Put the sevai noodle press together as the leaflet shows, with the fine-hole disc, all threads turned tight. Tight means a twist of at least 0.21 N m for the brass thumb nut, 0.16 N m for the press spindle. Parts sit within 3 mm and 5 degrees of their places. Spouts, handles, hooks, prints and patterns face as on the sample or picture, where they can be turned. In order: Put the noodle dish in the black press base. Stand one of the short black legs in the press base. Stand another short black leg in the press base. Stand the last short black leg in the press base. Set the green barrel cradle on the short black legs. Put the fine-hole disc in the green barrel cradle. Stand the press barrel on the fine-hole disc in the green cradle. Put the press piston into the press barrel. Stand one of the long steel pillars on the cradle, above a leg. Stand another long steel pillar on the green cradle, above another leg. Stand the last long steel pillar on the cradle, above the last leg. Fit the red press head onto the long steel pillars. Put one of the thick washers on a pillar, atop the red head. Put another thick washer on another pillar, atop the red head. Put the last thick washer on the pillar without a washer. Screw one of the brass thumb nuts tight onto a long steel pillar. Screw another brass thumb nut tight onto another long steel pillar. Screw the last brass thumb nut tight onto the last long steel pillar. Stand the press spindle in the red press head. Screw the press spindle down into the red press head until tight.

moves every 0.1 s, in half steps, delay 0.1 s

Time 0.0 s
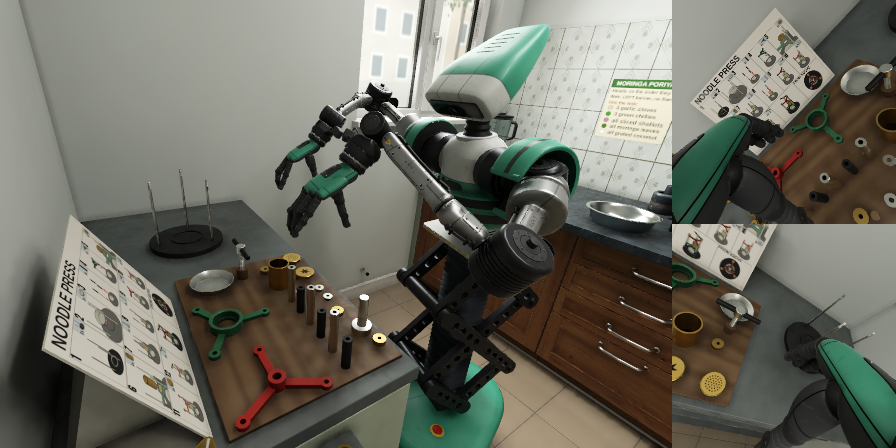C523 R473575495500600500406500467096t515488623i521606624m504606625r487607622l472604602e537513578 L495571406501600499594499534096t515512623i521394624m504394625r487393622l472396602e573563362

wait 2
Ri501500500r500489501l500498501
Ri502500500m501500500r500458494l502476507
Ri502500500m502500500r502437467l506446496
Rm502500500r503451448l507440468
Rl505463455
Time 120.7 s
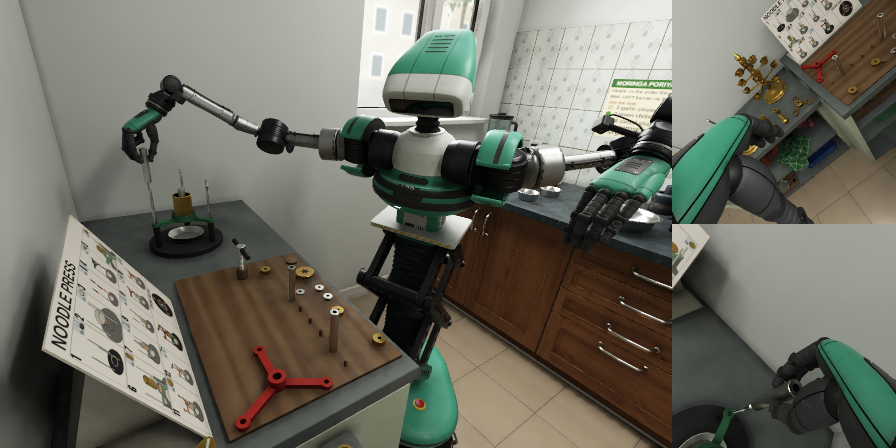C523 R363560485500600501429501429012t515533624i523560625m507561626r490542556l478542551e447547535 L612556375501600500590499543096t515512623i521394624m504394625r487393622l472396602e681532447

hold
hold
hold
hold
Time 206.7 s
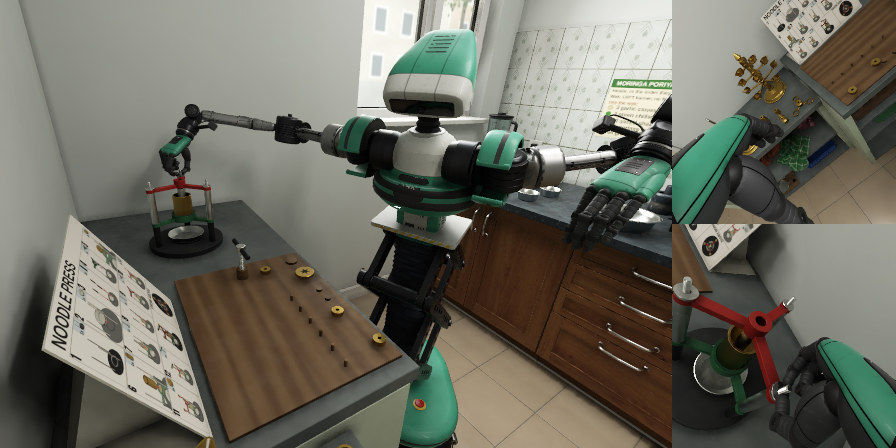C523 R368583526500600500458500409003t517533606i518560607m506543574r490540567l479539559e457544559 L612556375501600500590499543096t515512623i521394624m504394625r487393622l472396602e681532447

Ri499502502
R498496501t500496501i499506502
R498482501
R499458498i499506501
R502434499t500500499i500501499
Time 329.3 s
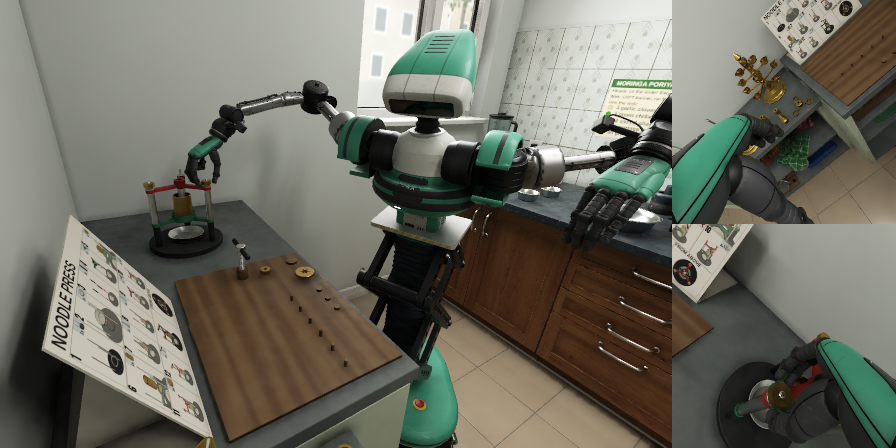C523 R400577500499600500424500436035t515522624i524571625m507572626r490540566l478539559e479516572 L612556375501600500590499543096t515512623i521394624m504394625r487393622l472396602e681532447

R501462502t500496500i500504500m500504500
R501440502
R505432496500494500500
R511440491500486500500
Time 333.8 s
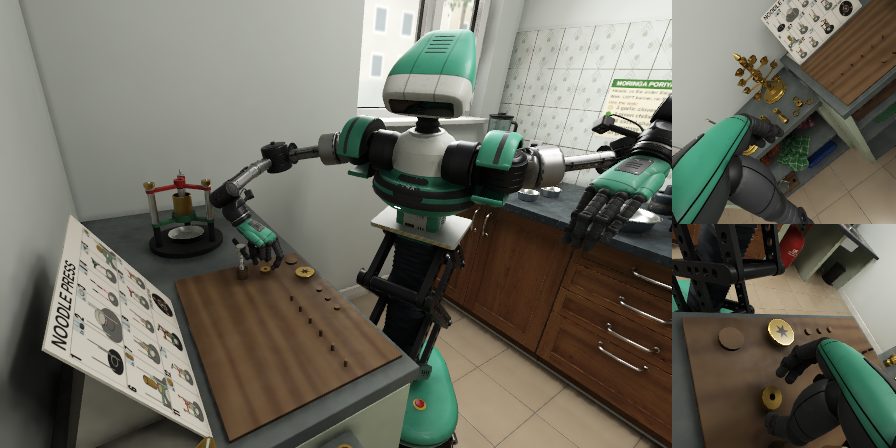C523 R453626457500600501597500474039t515520624i524574625m507574626r490540566l478539560e450566537 L612556375501600500590499543096t515512623i521394624m504394625r487393622l472396602e681532447

R500518500t500511500i500489500m500488499
R500508500t500503500i500495500m500497499
Ri500500499m499498499
Rt501508497i499498499m499496498r500500498l500500498
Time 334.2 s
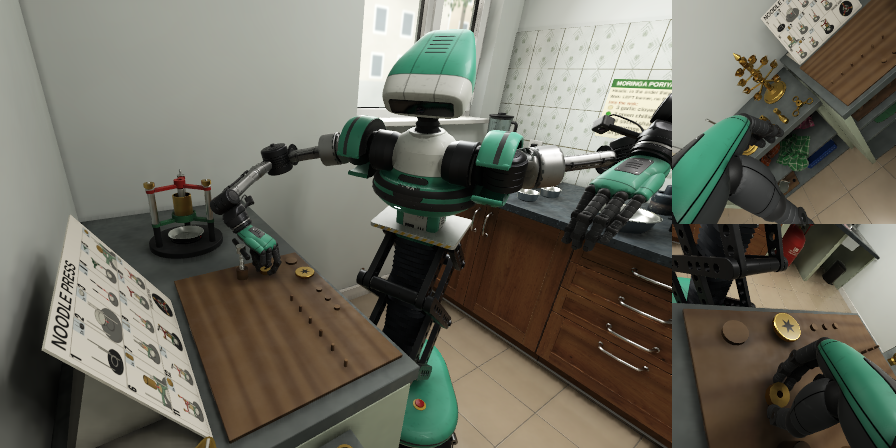C523 R453629457500600501597500474024t515527625i524565626m507565626r490540566l478539560e450566537 L612556375501600500590499543096t515512623i521394624m504394625r487393622l472396602e681532447

Rt502514496i499495499m499494498r500500497l501500497
Ri499494499m500494498
Rt501513497i499493498m500493498r500500497l501501498
R501496502r500500497l500500498
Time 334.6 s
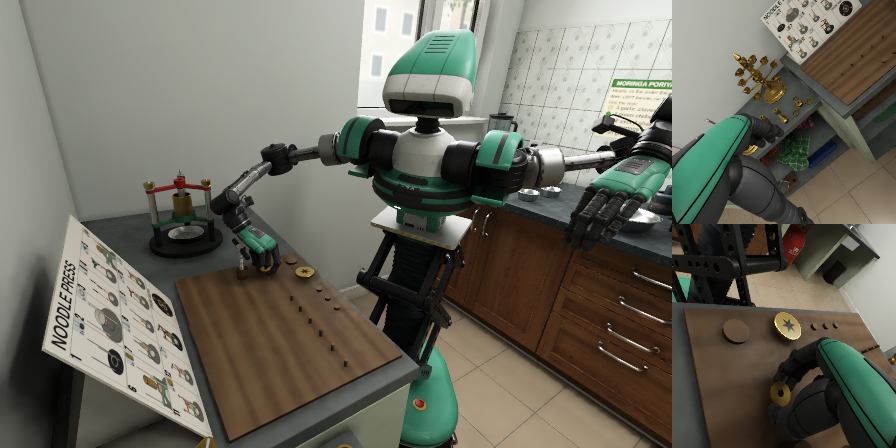C523 R453629457500600501597500474022t515528624i524566625m506564625r490540563l479540557e450567537 L612556375501600500590499543096t515512623i521394624m504394625r487393622l472396602e681532447

R500490500l500500498
R500470500t501514496r500500497l500500498
R500442500
R497414503r500501497l500501498
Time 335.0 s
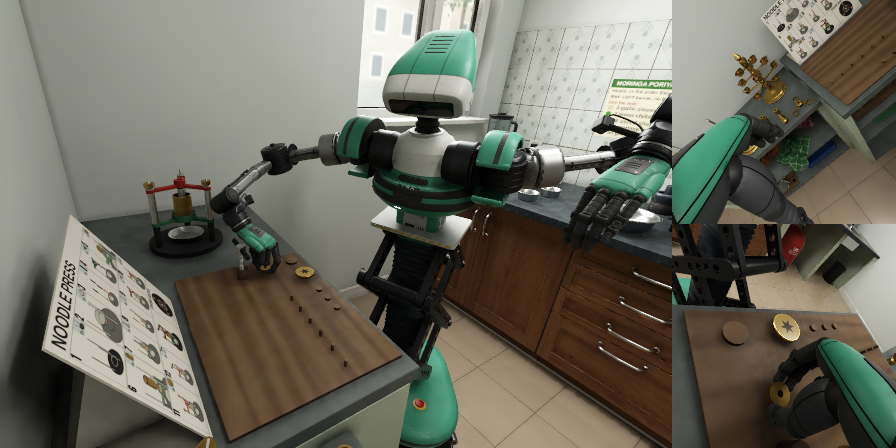C523 R453626457500600501597500474022t515528624i524565625m506564625r490540560l479540554e450565538 L612556375501600500590499543096t515512623i521394624m504394625r487393622l472396602e681532447

R495394509500504500500e497458519
R486390523500514500500e502452534
R473396544500526500500r499501498l500501498
R464414559502536499500
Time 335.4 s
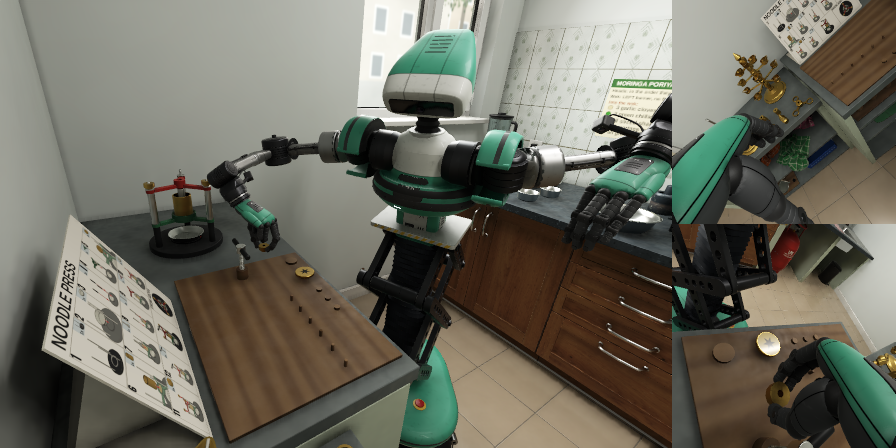C523 R451606460500600500595501468021t515528624i524566625m506564625r490541557l479541552e450556544 L612556375501600500590499543096t515512623i521394624m504394625r487393622l472396602e681532447

R460428565502540499500
R456440565500542500500r500502499
R453446564500540500500
R449448563500540500500
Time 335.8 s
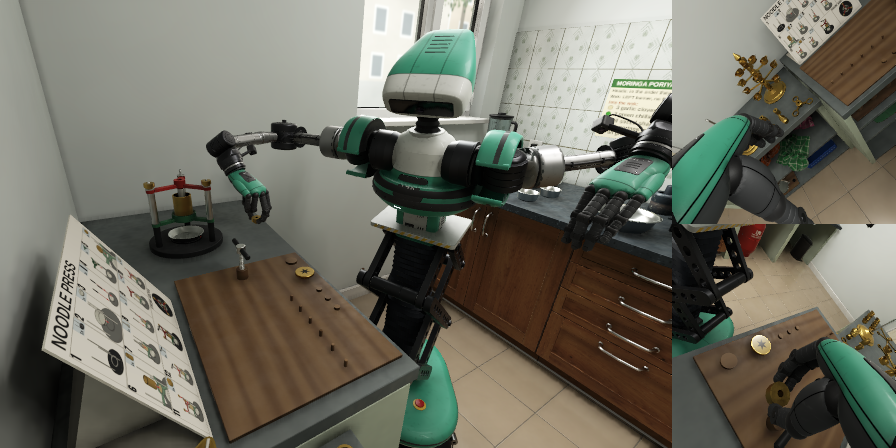C523 R443591472499600500582501443021t515528624i524566625m506564625r490543556l478542551e457544559 L612556375501600500590499543096t515512623i521394624m504394625r487393622l472396602e681532447

R444450563500540500500
R439448561500542500500
R437448560500542500500
R432448560500540500500
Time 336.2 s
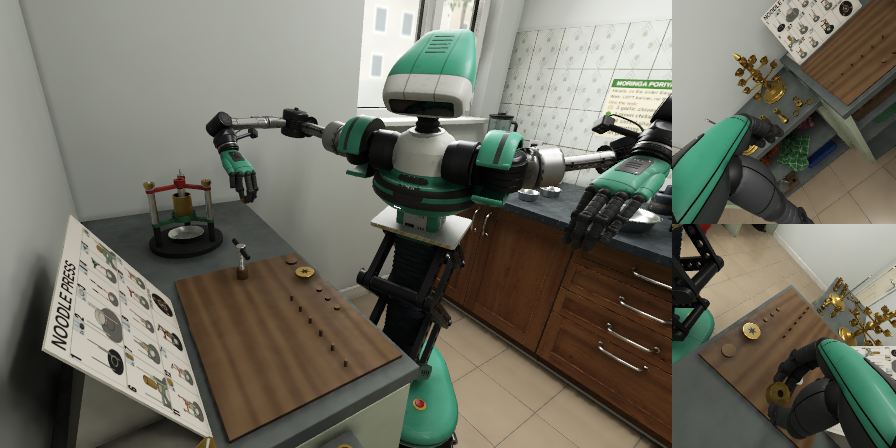C523 R432581485500600500563500422021t515529624i524566625m506564625r490543555l478542551e465536567 L612556375501600500590499543096t515512623i521394624m504394625r487393622l472396602e681532447

R430448560502540499500
R428448559502540499500
R426448556500542500500
R423448555500542500500
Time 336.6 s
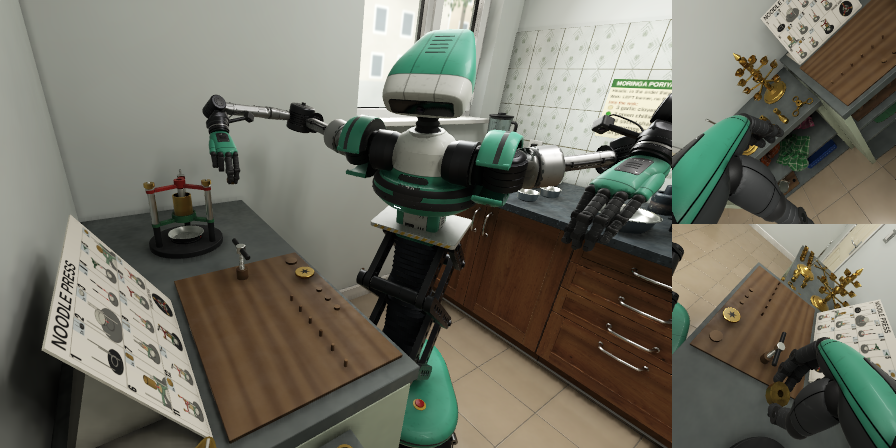C523 R418570497500600500539500408021t515528624i524566625m506564625r490543555l478542551e468533570 L612556375501600500590499543096t515512623i521394624m504394625r487393622l472396602e681532447

R419448554500540500500
R416448553501540502500
R412448553501540502500
R419454546503536501500
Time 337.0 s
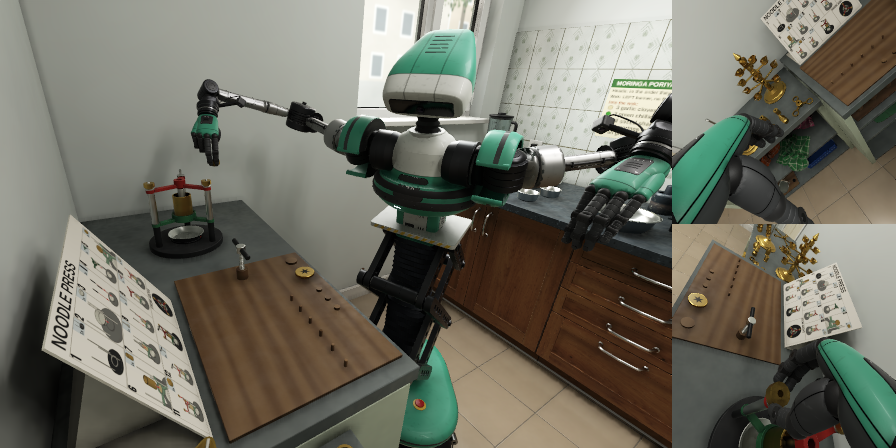C523 R402560509500600500511500401021t515529624i524566625m506564625r490543555l478542551e465534568 L612556375501600500590499543096t515512623i521394624m504394625r487393622l472396602e681532447

R434466533503528501500
R447472523501522502500
R452474521501518502500e459546450
R452476525501520502500e444570426
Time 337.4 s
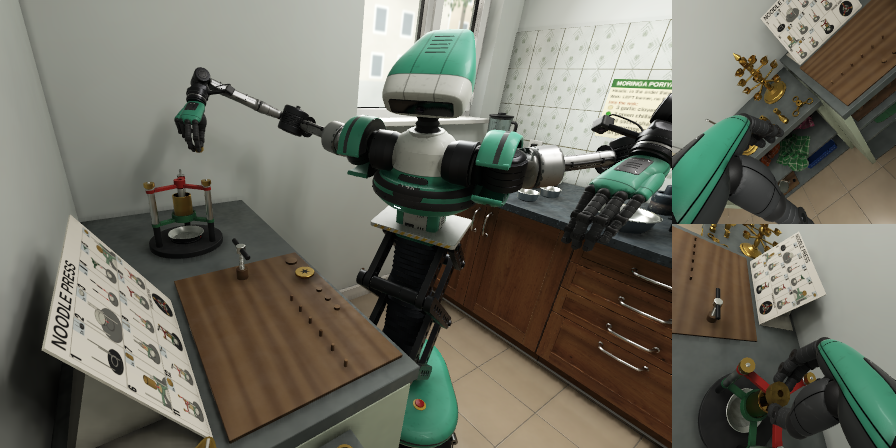C523 R389553515500600500492500400021t515529624i524566625m506564625r490543555l478542551e458539560 L612556375501600500590499543096t515512623i521394624m504394625r487393622l472396602e681532447

R448486527501522502500e447560412
R445490524501522502500
R443490520503522501500
R447508518503520501500
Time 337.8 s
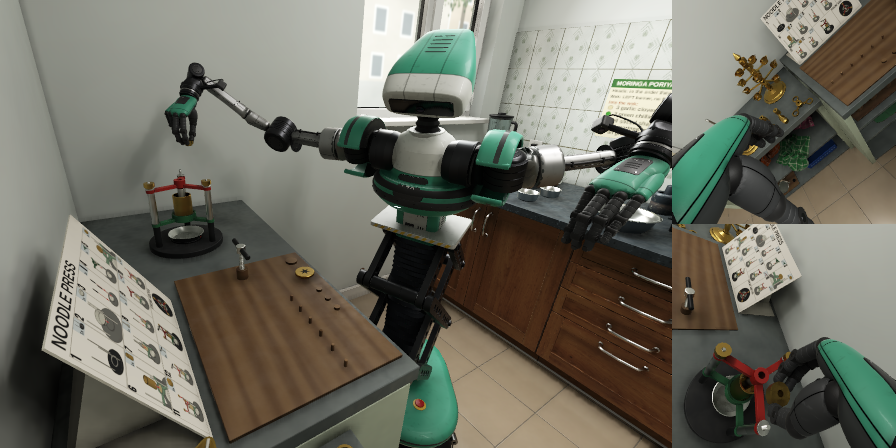C523 R379551521501600499478500402021t515529624i524566625m506564625r490543555l478542551e450545544 L611556375501600500590499543096t515512623i521394624m504394625r487393622l472396602e681532447

R450544519503518503500
R460568517503514503500
R477568512
R493544503
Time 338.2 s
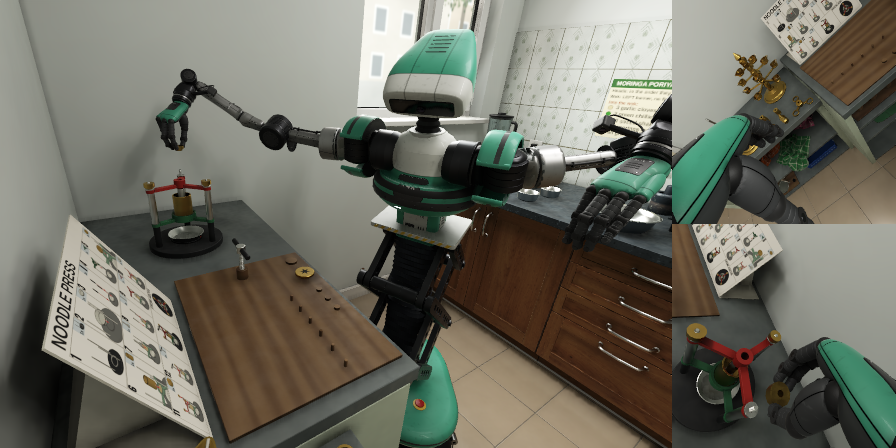C523 R370560524501600501467501406021t515529624i524566625m506564625r490543555l478542551e450546543 L612556375501600500590499543096t515512623i521394624m504394625r487393622l472396602e681532447

R500518500
hold
hold
hold
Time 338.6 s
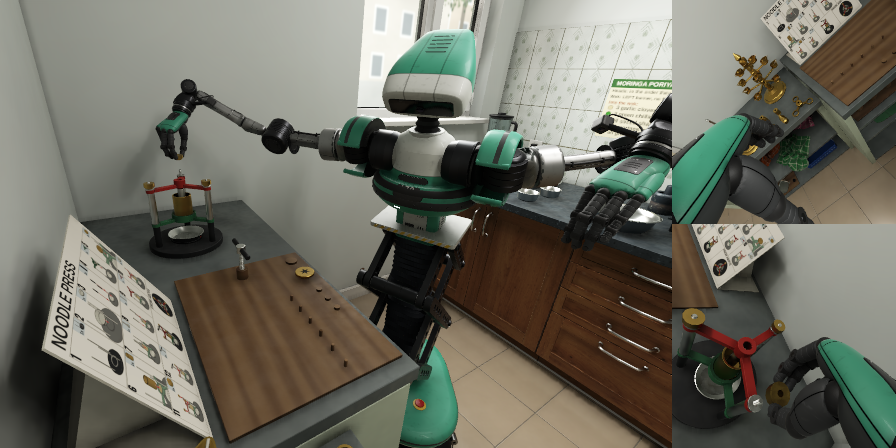C523 R370564524500600501467501406021t515529624i524566625m506564625r490543555l478542551e450548545 L612556375501600500590499543096t515512623i521394624m504394625r487393622l472396602e681532447

R499518503
R501536502499500498500
R501542502
R500530500t500513496i499492498
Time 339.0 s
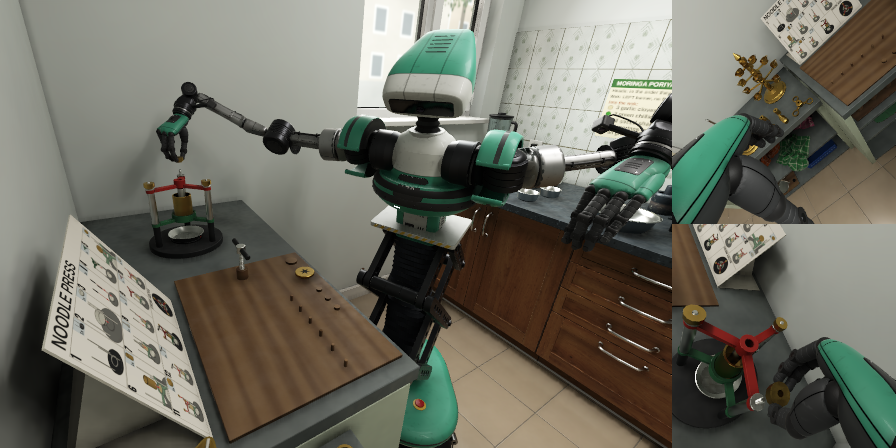C523 R370569525500600501467501406021t515529624i524566625m506564625r490543555l478542551e452550549 L612556375501600500590499543096t515512623i521394624m504394625r487393622l472396602e681532447

R500518500e509494520
R502510499e510494518
R503506501e506494513
R502506499
